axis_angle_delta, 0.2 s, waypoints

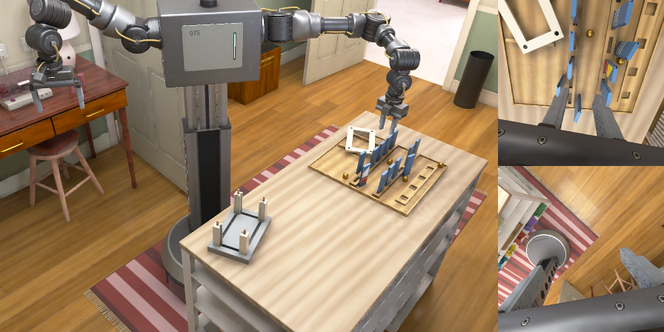R 337 -507 447, 1 0 -100, 0 -100 0, 110. L 320 645 220, 1 0 -100, 88 48 1, 36. Base. Camera 1618 -243 1141, -77 20 -61, 23 97 3

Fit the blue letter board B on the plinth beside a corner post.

right position: 0.8 0.2 -0.2; rotation: -0.11 0.99 0.02 0.5
left position: 0.5 0.2 -0.2; rotation: 0.25 0.86 -0.45 0.5
base: 0.8 0.0 4.1
